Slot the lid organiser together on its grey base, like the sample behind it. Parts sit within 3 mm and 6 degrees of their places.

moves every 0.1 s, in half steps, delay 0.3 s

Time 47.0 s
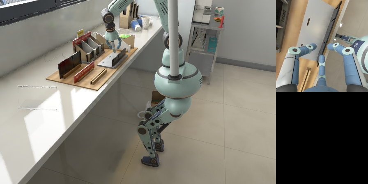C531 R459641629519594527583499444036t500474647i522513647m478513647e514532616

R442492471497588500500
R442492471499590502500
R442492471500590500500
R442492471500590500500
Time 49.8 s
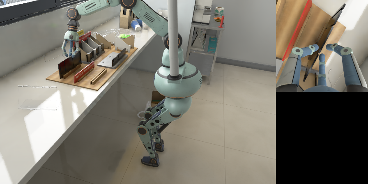C531 R396644590491594468405501530022t500482647i517510647m483510647e484558614

Rt500506500i495497500m505497500
Rt500501500i495497500m501499500
R500502500t500500499i495496499m500499499
Ri494496499
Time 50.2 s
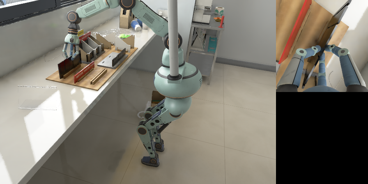C531 R396647590490594468405501530011t500488647i512507647m488507647e483559614

Rt500509496i493495495m509494495
R500500500t500521489i481488485m523487485
Rt500530481i471481473m532481473
Rt500531478i470479470m531479471
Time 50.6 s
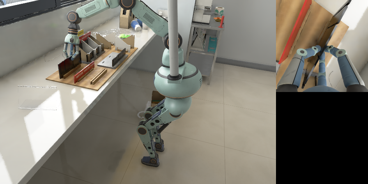C531 R396647590490594468405501530008t500488647i508506647m489507647e483559614

Rm529479472
Ri471479471
Rt500529479
hold
hold
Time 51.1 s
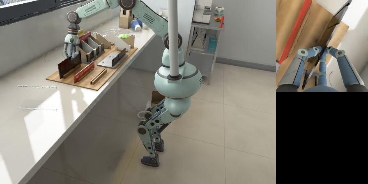C531 R396647590490594468405501530000t500491646i505505645m495505645e483559614

R500498500
hold
Ri472478471m528478473
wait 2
R500472503
R500444503500498500500
R502418504500494500500
R504402505500486500500t500530478i473477471m527478473
R509396511500462500500
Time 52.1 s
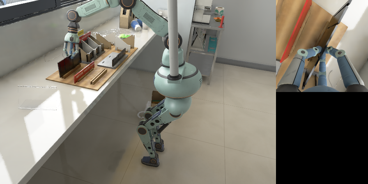C531 R396641591491594468405501530000t500491646i505505645m495505645e484557614

R516400519500438500500
R523422529500424500500
R532438538500414500500i473477472m526478474
R540460547500412500500
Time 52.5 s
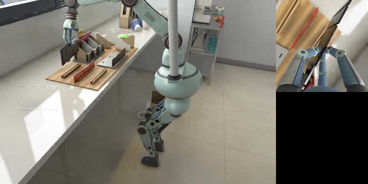C531 R398620593499594467400500503000t500491646i505505645m495505645e485556615

R548478552501410498500
R552494558501408498500
R552510558501408498500
R552522555501410498500
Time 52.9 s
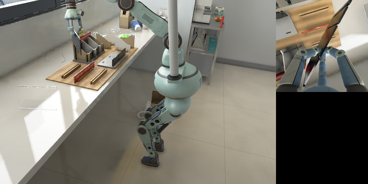C531 R407610603518594472418499443000t500491646i505505645m495505645e481562617

R551528552501410498500i474477472m525477474
R551532549501410498500
R549534548501408498500
R549536548503410500500
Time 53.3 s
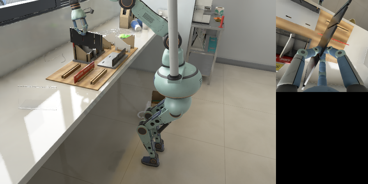C531 R418613615532594489471499404000t500491646i505505645m495505645e485557618

R550536546503410500500t500530479i470480470m530480470
R552536548503410500500
R552536548503410500500
R554540549501412498500m530480470
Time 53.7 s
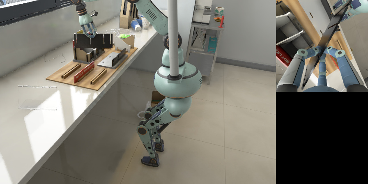C531 R429621626532594512537499407000t500491646i505505645m495505645e494546617

R557544551501414498500
R555548550500434500500
R552550545502454501500
R535546533503476500500
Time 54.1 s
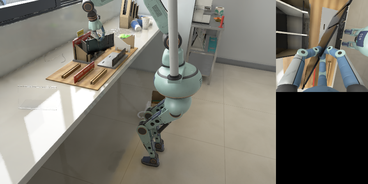C531 R440630637518594529586499449000t500491646i505505645m495506645e508536618

R522538521501490498500
R510522510
R503506502
hold
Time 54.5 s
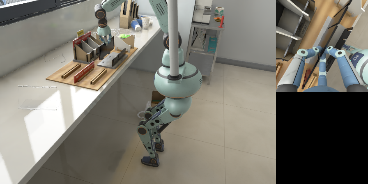C531 R448640645511594533595499470000t500491646i505506645m495506645e513533620

hold
hold
R501502496499502502500
R500506493499502504500
R499508494
